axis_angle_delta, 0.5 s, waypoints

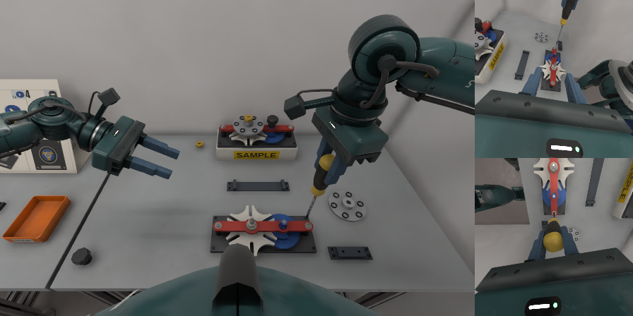R 370 -163 265, -1 0 -100, 98 21 -1, 29. L 409 139 244, -8 -88 -46, -100 7 4, 46. Base. Head 0 46. Camera 110 0 565, 70 0 -72, 0 -100 0

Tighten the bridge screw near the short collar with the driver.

right position: 0.0 -1.4 -1.9; rotation: -0.90 0.42 0.06 0.4; gripper: 0.0
left position: 0.0 0.0 0.0; rotation: -0.06 0.25 -0.97 0.1
head: 0.1 -0.1
